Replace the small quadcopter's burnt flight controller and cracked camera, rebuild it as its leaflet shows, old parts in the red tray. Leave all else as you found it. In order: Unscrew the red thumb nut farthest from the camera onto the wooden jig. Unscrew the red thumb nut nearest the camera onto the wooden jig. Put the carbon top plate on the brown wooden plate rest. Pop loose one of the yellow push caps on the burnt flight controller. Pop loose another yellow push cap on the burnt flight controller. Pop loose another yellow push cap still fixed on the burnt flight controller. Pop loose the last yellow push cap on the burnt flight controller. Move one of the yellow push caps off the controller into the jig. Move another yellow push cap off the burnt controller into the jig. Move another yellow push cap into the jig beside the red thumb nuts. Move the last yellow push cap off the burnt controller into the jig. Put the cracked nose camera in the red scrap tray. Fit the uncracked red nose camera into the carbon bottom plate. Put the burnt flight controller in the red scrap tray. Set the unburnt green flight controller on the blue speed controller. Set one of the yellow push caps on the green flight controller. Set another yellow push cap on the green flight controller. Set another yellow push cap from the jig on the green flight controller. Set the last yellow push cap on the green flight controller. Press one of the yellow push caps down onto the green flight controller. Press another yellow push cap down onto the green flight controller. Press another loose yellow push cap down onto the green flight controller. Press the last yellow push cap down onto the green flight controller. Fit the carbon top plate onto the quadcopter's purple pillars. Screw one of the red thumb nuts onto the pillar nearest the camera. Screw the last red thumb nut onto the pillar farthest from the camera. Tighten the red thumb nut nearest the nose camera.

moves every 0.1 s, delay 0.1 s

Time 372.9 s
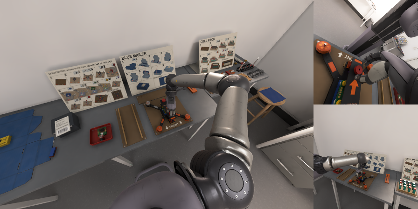C556 R524647332500600500497500400039t513513605i520565606m505565606r492534555e567571309 E478555

R524456513500474500500
R534465519500464500500
R541475523500457500500
R544482525500454499500e500486497
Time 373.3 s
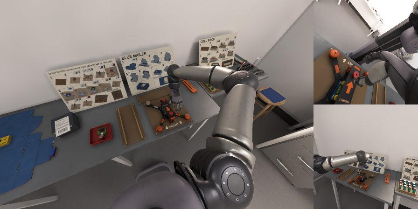C556 R531634336499600500524501403058t513504605i520575606m505575606r492534555e569566307 E478555

R545486526500452499500e500480495
R546487526500452499500e500474493
R546488526500451499500e506477490
R547488526500451499500
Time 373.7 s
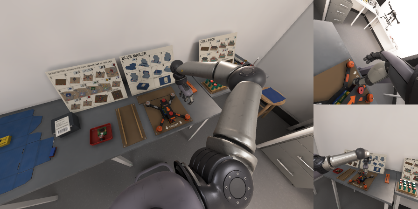C556 R545630344499600500568501427059t513504605i520575606m505576606r492534555e569561306 E478555

R546488525500452499500
R543489524500455499500
R538491521500460499500
R530493517500467499500
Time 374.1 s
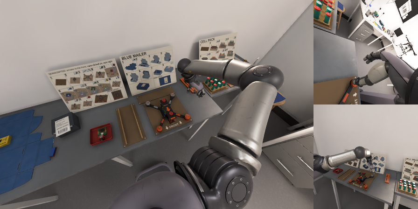C556 R559627353499600500595501468059t513503605i520575606m505576606r492534555e574557302 E478555

R523494513500475499500
R514496508500483499500
hold
hold
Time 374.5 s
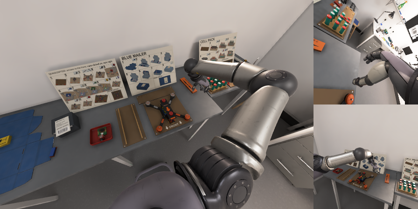C556 R566625357500600499600500495059t513503605i520575606m505576606r492534555e580557297 E478555

hold
hold
hold
hold
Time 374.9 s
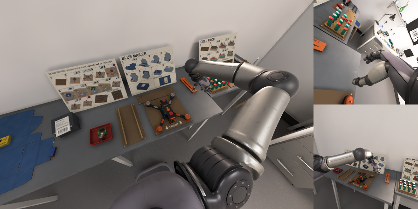C556 R567625357500600500600500497059t513503605i520575606m505576606r492534555e580557297 E478555

hold
hold
hold
hold
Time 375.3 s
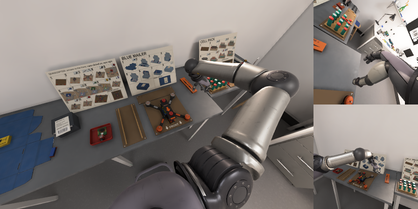C556 R567625357500600500600500497059t513503605i520575606m505576606r492534555e580557297 E478555

done
